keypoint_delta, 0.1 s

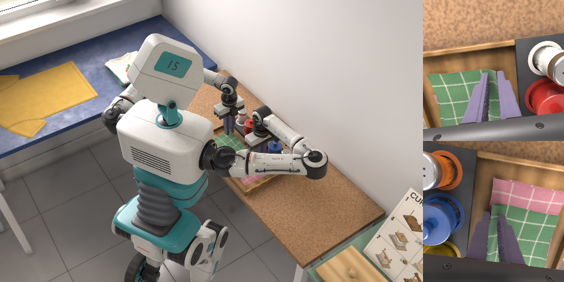R 161 1478 1332, 0 100 0, -83 0 -55, 14. L 40 1478 1515, 0 100 1, 83 0 56, 14. Base. Camera 1512, -2 71 70, 100 3 0

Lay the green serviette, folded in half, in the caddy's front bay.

R501499501 L502499502 B500500500
